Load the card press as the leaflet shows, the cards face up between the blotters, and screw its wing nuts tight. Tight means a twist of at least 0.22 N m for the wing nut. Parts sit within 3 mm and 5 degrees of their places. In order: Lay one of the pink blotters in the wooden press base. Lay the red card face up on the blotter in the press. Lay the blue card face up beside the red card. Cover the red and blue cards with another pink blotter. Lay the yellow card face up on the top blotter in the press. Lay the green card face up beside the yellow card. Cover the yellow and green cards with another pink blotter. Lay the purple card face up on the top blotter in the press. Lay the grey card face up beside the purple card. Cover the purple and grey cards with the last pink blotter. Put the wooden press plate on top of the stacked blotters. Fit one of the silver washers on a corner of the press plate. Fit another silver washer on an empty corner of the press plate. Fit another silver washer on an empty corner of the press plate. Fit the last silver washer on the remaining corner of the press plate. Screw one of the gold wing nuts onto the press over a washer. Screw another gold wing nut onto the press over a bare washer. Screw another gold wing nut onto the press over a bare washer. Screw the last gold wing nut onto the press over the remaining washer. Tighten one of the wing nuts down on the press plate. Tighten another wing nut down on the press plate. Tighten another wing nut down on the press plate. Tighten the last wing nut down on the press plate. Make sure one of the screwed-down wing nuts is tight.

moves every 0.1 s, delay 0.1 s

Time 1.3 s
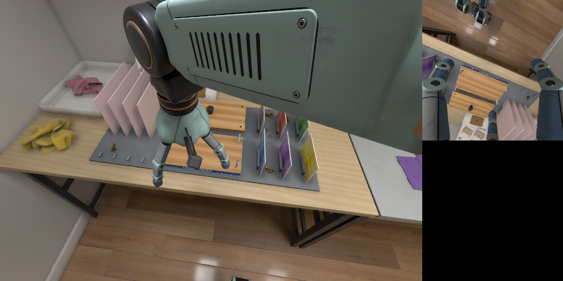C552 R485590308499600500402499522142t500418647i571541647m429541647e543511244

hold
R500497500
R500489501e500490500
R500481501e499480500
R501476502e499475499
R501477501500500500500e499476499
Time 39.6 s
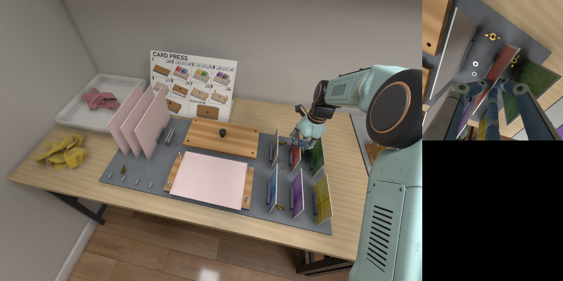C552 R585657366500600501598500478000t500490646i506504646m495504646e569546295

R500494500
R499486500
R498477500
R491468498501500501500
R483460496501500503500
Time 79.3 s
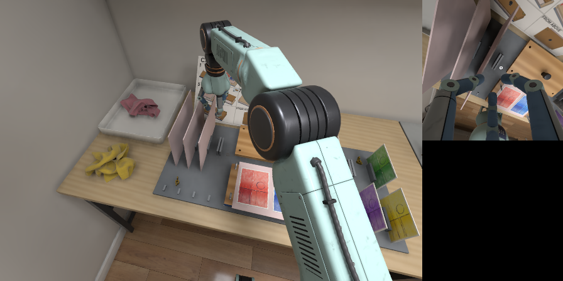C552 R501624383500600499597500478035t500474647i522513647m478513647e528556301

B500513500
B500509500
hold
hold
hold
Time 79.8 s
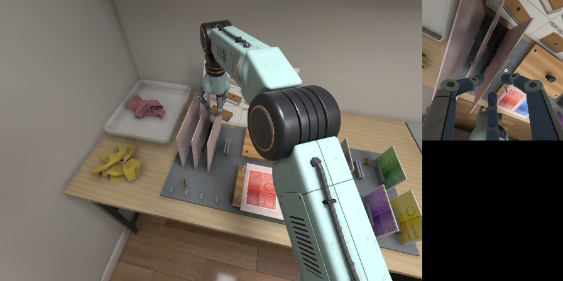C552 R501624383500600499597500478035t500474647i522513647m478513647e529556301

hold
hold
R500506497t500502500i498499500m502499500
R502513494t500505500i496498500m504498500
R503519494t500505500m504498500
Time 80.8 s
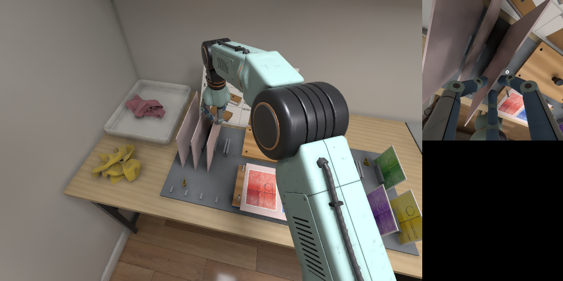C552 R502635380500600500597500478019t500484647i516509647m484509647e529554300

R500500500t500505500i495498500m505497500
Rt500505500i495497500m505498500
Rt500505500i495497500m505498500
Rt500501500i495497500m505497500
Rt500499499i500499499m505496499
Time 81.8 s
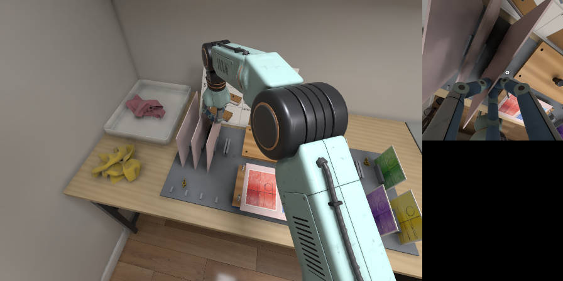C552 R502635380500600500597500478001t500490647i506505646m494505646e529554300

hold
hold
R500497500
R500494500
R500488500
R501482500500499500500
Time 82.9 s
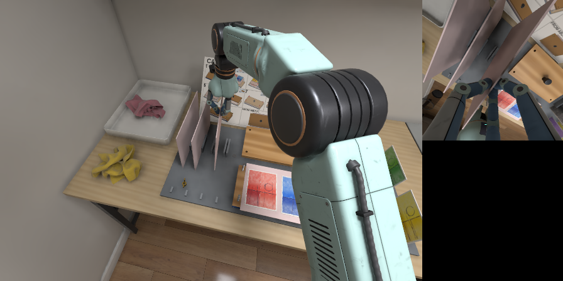C552 R509620375493600500600507499000t500491647i505505646m494505646e536542293

R539489477498470510500
R539491477497469510500
R538492477496470510500
R539494477495469510500
R540496477494468509500
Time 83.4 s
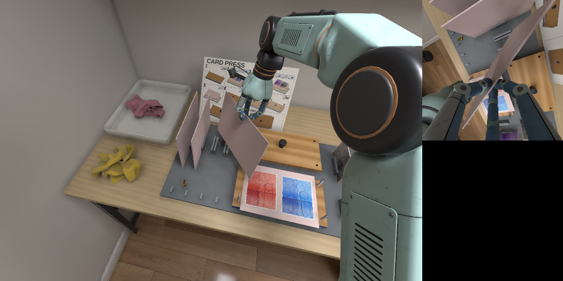C552 R528616364479597489585524547000t500491647i505505646m494505646e547534287

R539499477492469508500t500514492
R538503477491470506500
R539506477491469505500
R538508477491470505500
R538509477491475504500
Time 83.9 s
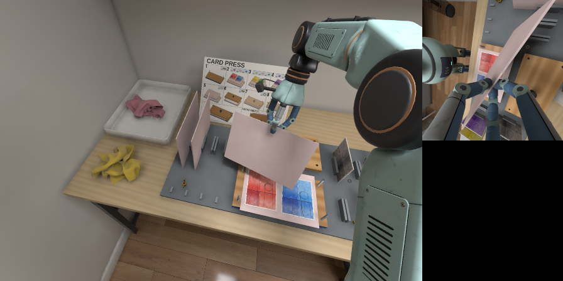C552 R551617349482590461537543582000t500491647i505505646m494505646e557537290

R537508478492480502500
R530506482495487500500
R519504488497493500500
R510502494
hold
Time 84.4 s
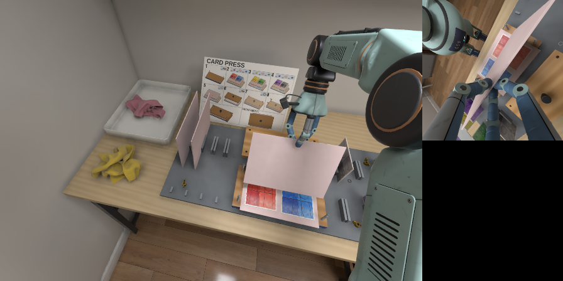C552 R565620341488587451518550585000t500491647i505505646m494505646e561538290

R500500500
hold
R500501499
R499504494
R498508487
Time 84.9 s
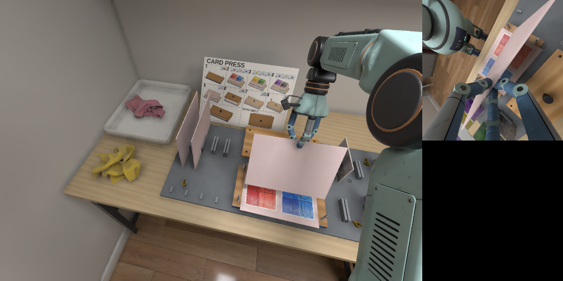C552 R565621340489586451519550584000t500491647i505505646m494505646e561537289

R496512479
R495515473500500501500
R494517471
R495517472501500501500
R497515479
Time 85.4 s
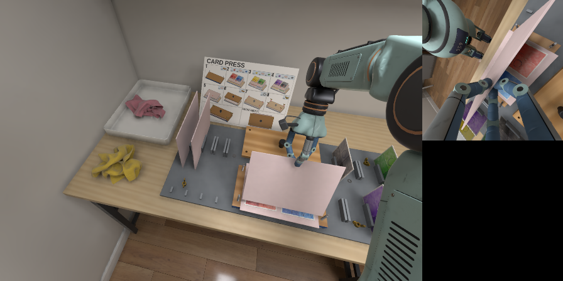C552 R562629326488587452518550585000t500491647i505505646m494505646e560531283

R498513487
R499510495
R500506499
R500503500
hold
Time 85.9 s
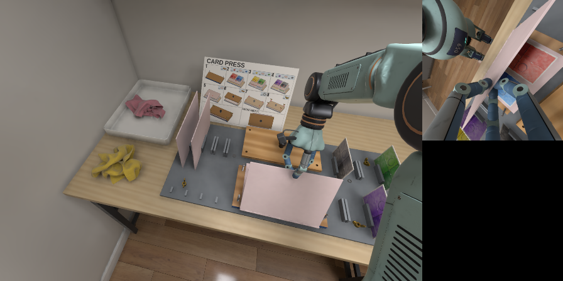C552 R562634323488587452518550585000t500491647i505505646m494505646e560530282

hold
Rt500511494i489492492m511492492
Rt500504498i496497498m504497498
Rt500499500i501501500m499501500
Rt500497500i503502500m497502500
Rt500495500i504502500m496502500
Rt500483499i514507500m486507500
Rt500478499i521510500m480510500
Rt500484499
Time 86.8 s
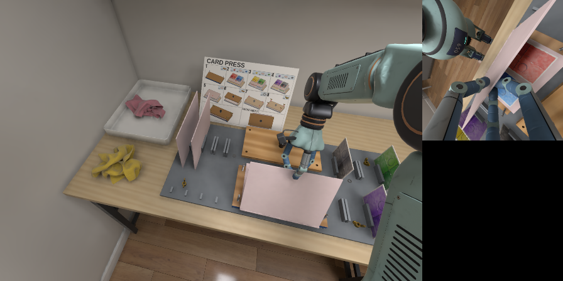C552 R562634323488587452518550585021t500479647i514510646m486510646e560530282

Rt500493500
hold
R500501501
R501504509
R503508518499500499500
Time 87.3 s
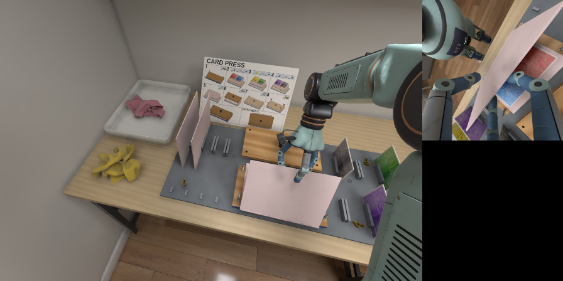C552 R562634324488587452518550585050t500467646i529517646m472517646e561531284

R505515525
R506522530500500499500
R506527529
R506529526
R505533524
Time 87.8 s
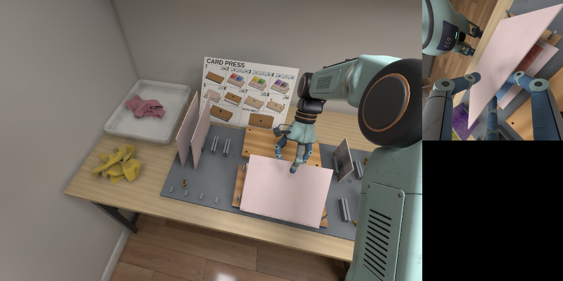C552 R564645337489586451519551584050t500467646i529517646m471517646e562546297

R505534521
R504534517
R503532513
R502529509
R502525507
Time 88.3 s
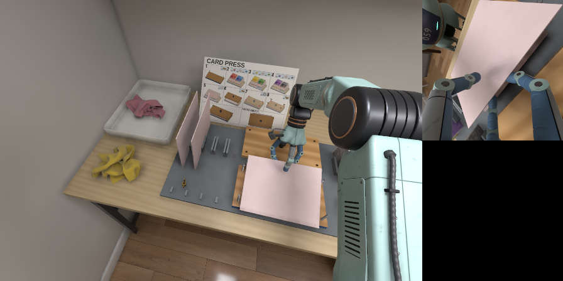C552 R566662347489586451519551584050t500467646i529517646m471517646e564563306

R501520505
R501514502
R500507501
hold
R500501500
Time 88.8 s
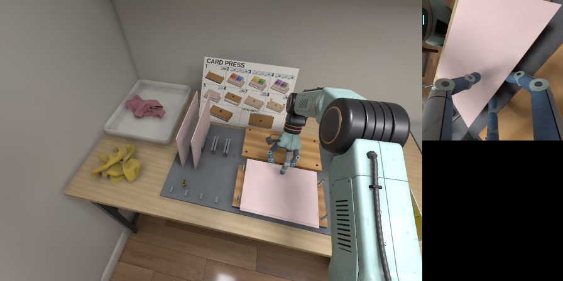C552 R567670349489586451519550584050t500467646i529517646m471517646e564568308

hold
hold
hold
R501499505505501499500
R502500509510501498500
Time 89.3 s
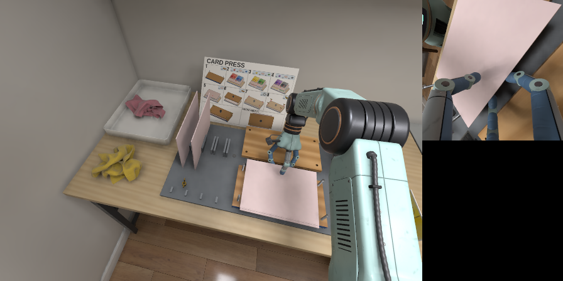C552 R567671349489587452519549585050t500467646i529517646m471517646e564568308

R503500509510500498500
R502501506507500498500
R501501504
R500501502
R500502500
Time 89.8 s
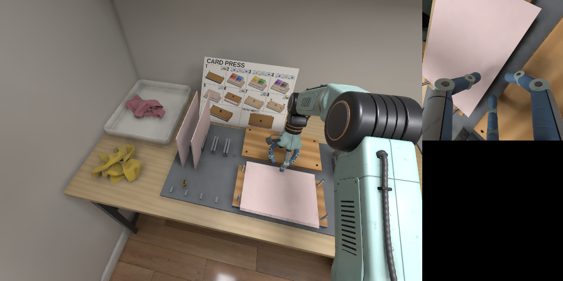C552 R568671353491593463521538590050t500467646i529517646m471517646e564563306

hold
hold
hold
R499500497
R499500495
R499499493
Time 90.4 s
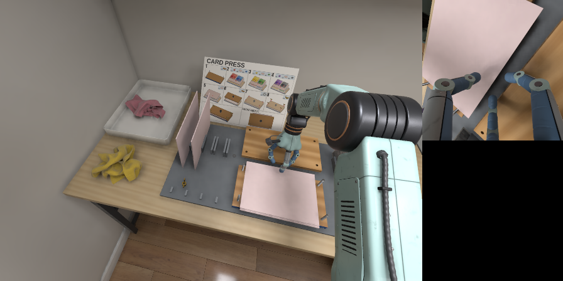C552 R568671352491593463521538590050t500467646i529517646m471517646e564562306

R499500492501499500500
R498500492
R498499494
R499500497
hold
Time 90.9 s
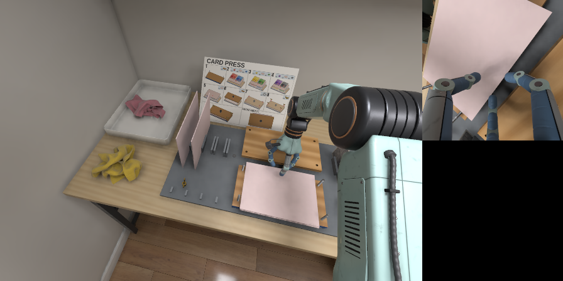C552 R567671349492593464520537591050t500467646i529517646m471517646e564559304

hold
R500500499
R500500498i500500501m500500501
R500500498
R500500498
hold
Rm499499500
